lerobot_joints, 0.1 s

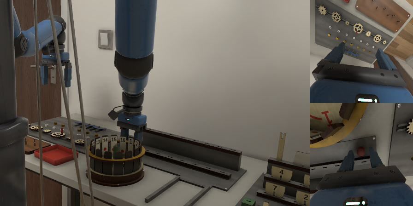R joints -21 18 57 0 -75 36, 499 -57 36, 0 0 -100, 26 97 0, 46. L joints 9 23 84 0 -107 -9, 565 296 224, 0 0 -100, 0 100 0, 94. Torso joints 845. Base. Camera -555 -462 455, 93 29 -22, 31 -95 6
{"right_j1.pos": -20.7, "right_j2.pos": 18.5, "right_j3.pos": 56.6, "right_j4.pos": 0.2, "right_j5.pos": -74.9, "right_j6.pos": 35.8, "right_grip.pos": 49, "left_j1.pos": 9.5, "left_j2.pos": 23.2, "left_j3.pos": 83.7, "left_j4.pos": 0.0, "left_j5.pos": -106.9, "left_j6.pos": -9.5, "left_grip.pos": 100, "t1.pos": 845.0, "forward.pos": 0.0, "left.pos": 0.0, "turn_left.pos": 0.0}

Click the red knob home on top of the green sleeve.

{"right_j1.pos": -20.6, "right_j2.pos": 19.5, "right_j3.pos": 52.7, "right_j4.pos": 0.2, "right_j5.pos": -72.0, "right_j6.pos": 35.6, "right_grip.pos": 49, "left_j1.pos": 9.5, "left_j2.pos": 23.2, "left_j3.pos": 83.7, "left_j4.pos": 0.0, "left_j5.pos": -106.9, "left_j6.pos": -9.5, "left_grip.pos": 100, "t1.pos": 845.0, "forward.pos": 0.0, "left.pos": -0.1, "turn_left.pos": 0.0}
